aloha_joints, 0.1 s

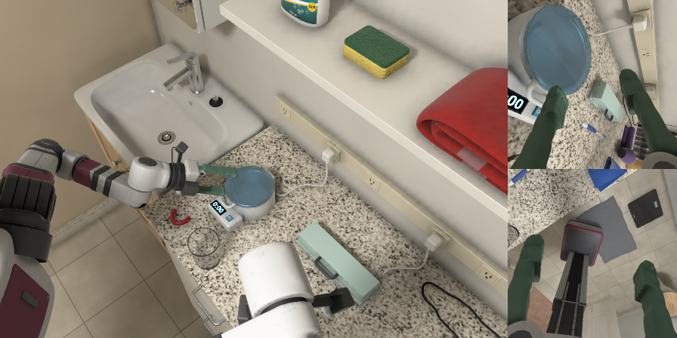R joints 113 6 9 -156 116 -158, 527 16 426, 0 0 -100, 0 -100 0, 100. L joints -35 52 123 -10 -38 -21, 358 477 146, 81 29 -51, 47 19 86, 60. Torso joints 843. Camera 548 -176 1086, -10 59 -80, 99 10 -5
[-0.608, 0.912, 2.150, -0.167, -0.661, -0.363, 0.60, 1.965, 0.101, 0.153, -2.729, 2.018, -2.757, 1.00, 0.843]

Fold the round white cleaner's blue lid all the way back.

[-0.518, 0.781, 2.241, -0.108, -0.958, -0.484, 0.60, 1.970, 0.101, 0.141, -2.729, 2.011, -2.760, 1.00, 0.843]
